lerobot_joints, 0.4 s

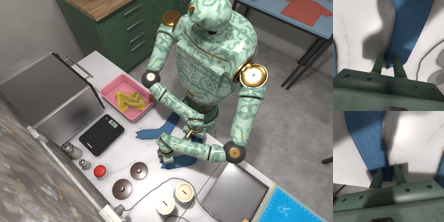R joints 81 -19 -111 80 96 -81 105, 301 178 14, 0 9 -100, 40 -91 -8, 31. L joints 69 32 -83 92 91 -102 -118, 494 165 14, 5 8 -100, 51 86 9, 27. Torso joints 284. Base. Camera 683 367 1026, -33 -36 -87, -74 68 0
{"right_j1.pos": 80.5, "right_j2.pos": -19.4, "right_j3.pos": -110.6, "right_j4.pos": 79.8, "right_j5.pos": 96.4, "right_j6.pos": -81.4, "right_j7.pos": 104.8, "right_grip.pos": 28, "left_j1.pos": 69.2, "left_j2.pos": 31.9, "left_j3.pos": -82.8, "left_j4.pos": 92.0, "left_j5.pos": 91.0, "left_j6.pos": -101.9, "left_j7.pos": -118.2, "left_grip.pos": 25, "t1.pos": 284.2, "forward.pos": 0.0, "left.pos": 0.0, "turn_left.pos": 0.0}

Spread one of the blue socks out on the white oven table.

{"right_j1.pos": 79.5, "right_j2.pos": -20.4, "right_j3.pos": -110.6, "right_j4.pos": 78.0, "right_j5.pos": 95.7, "right_j6.pos": -80.5, "right_j7.pos": 104.1, "right_grip.pos": 8, "left_j1.pos": 68.9, "left_j2.pos": 32.2, "left_j3.pos": -82.9, "left_j4.pos": 91.0, "left_j5.pos": 89.7, "left_j6.pos": -101.6, "left_j7.pos": -119.0, "left_grip.pos": 9, "t1.pos": 283.1, "forward.pos": -0.1, "left.pos": -0.3, "turn_left.pos": -0.1}
